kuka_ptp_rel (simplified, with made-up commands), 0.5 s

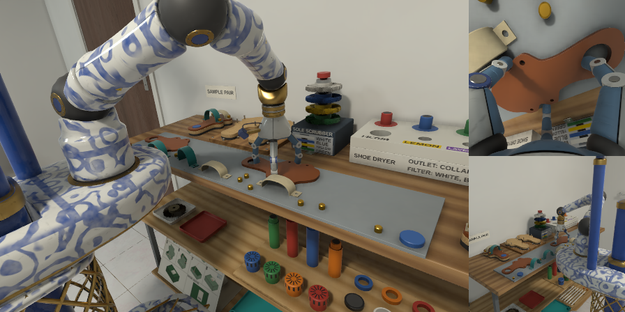R joints -98 -65 -111 111 -72 63 -10, 427 -232 22, 0 0 -100, 86 50 0, 117, tips 0 -67 147, 58 33 146, -58 33 146. Torso joints 541. Base. Camera -159 -640 370, 66 64 -40, 66 -74 -10

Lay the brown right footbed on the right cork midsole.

PTP_REL {A1 1.89, A2 2.97, A3 5.57, A4 0.50, A5 4.20, A6 4.00, A7 -2.34}
GRIP(102.4)
